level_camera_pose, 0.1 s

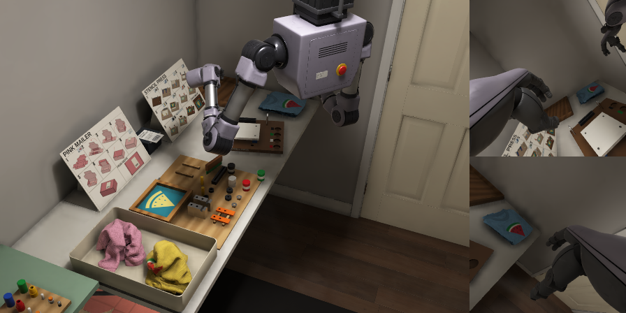R 410 1154 2187, 0 100 0, 26 0 97, 91, tips 15 -6 124, 25 100 125, 5 100 126, -11 40 66, -27 37 59. L -63 1038 1993, 19 84 50, -30 54 -79, 40, tips 15 -19 124, 23 -74 126, 5 -74 125, -11 -40 66, -27 -38 59. Base. Camera 1450, 1 59 81, 100 -1 0
R603789797500600500526500597091t500500500i500500500m500500500r500500500l500500500 L484760748519584550470554421040t500500500i500500500m500500500r500500500l500500500 B500500500

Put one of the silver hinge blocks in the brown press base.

R602789797500600500526500597090i500499500 Lt500499500i500501500 B497506519
